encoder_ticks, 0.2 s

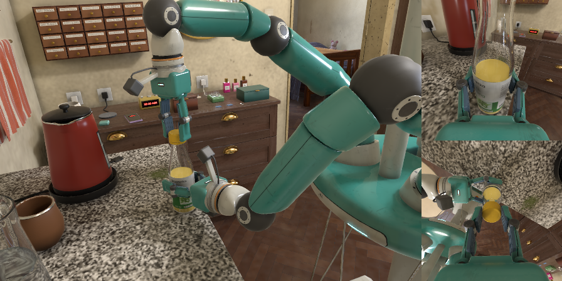R joints -19 53 39 -19 96 165, 600 -90 1077, -1 0 -100, 55 -83 -1, 36. L joints -7 59 98 113 54 15, 606 -102 950, 42 -90 -11, -91 -42 0, 55. Torso joints 534. Camera 715 516 1312, -28 -88 -39, -94 32 -6
1830,2646,2487,1836,3139,3924,36,1965,2716,3160,3329,2667,2216,55,534

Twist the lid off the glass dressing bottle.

1829,2646,2486,1835,3140,3799,0,1965,2716,3161,3329,2669,2214,46,534
